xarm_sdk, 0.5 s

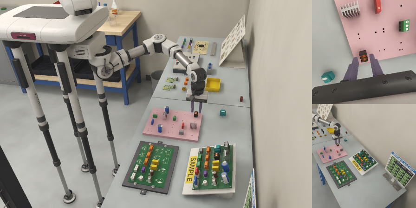R 777 -25 41, -1 0 -100, -100 0 1, 30. Base. Camera 885 -1240 952, -22 78 -58, 97 24 -4
arm.set_servo_cartesian([777.2, -24.5, 40.7, 179.6, -0.2, -90.3])
arm.set_gripper_position(234)
base.move(0.0, 0.0, 0.0)

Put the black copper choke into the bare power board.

arm.set_servo_cartesian([777.1, -24.4, 18.0, 179.6, -0.2, -89.7])
arm.set_gripper_position(95)
